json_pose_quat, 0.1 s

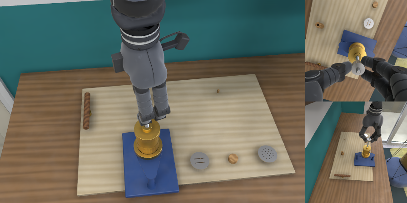R 743 -52 1066, 0 -1 -100, -99 11 0, 17, tips 0 -19 176, 15 20 177, -15 20 178. Camera 424 88 1551, 53 -26 -81, -46 -89 -1
{"arm": {"position": [0.743, -0.052, 1.066], "rotation": [0.003, 0.667, -0.745, 0.002], "gripper": 0.017, "thumb": [0.000, -0.019, 0.176], "index": [0.015, 0.020, 0.177], "middle": [-0.015, 0.020, 0.178]}}

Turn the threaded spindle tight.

{"arm": {"position": [0.741, -0.052, 1.067], "rotation": [0.004, 0.490, -0.872, 0.005], "gripper": 0.002, "thumb": [0.000, -0.009, 0.172], "index": [0.015, 0.012, 0.175], "middle": [-0.015, 0.011, 0.175]}}
